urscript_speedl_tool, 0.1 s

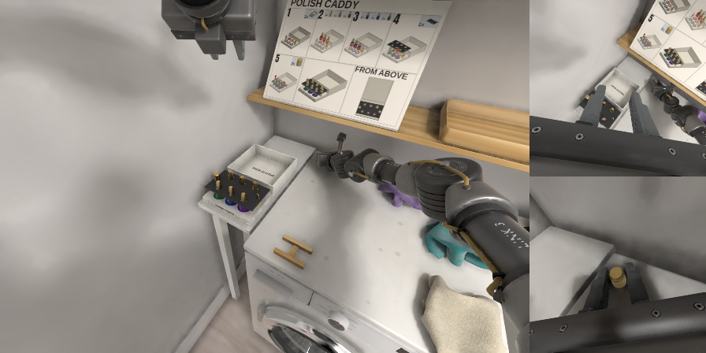R 241 541 750, -10 46 88, 99 0 11, 24. L -64 89 428, 4 63 78, 100 1 -5, 35. Base. Head -3 41. Camera 558, 0 66 75, 100 0 0

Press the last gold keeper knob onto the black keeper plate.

speedl(in_tool([0.001, 0.000, -0.005, 0.00, 0.00, 0.00]), a=5) # right
rq_move(216) # right
speedl(in_tool([0.000, 0.000, 0.000, 0.00, 0.00, 0.00]), a=5) # left
rq_move(174) # left
set_base([0.000, 0.000, 0.00])
set_head([0.00, 0.00])
